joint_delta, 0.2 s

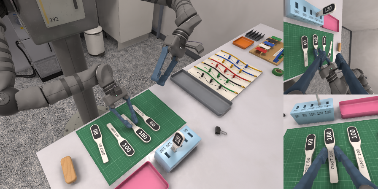R joints 54 19 -88 106 35 -101 -64, 564 11 23, 77 6 -64, 8 -100 0, 19. L joints 72 56 -72 103 125 -58 -130, 577 127 227, 24 -76 -60, -14 -64 75, 30. Camera 873 -235 650, -49 46 -74, 65 76 5

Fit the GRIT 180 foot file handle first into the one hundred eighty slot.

R519531509554507514494481 L489469506453553472463500
